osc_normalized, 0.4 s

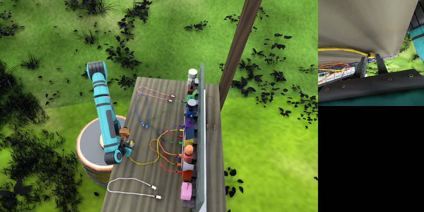R 309 -210 842, 17 80 -57, -98 20 0, 28. Base. Camera 662 -924 2198, -14 62 -77, 97 23 2

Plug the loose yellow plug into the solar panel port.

[0.001, -0.001, -0.017, 0.000, 0.000, 0.000, 0.49, 0.000, 0.000, 0.000]
